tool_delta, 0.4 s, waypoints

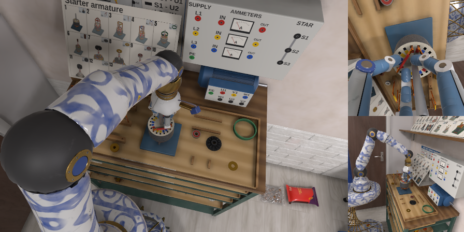R -1 657 357, -1 100 1, -80 0 -60, 19, tips 0 -19 146, 15 9 146, -15 9 146. Base. Camera 797, 4 87 48, 100 -4 0

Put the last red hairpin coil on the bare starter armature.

R485478424500500500510t500496500i505502500m495502500
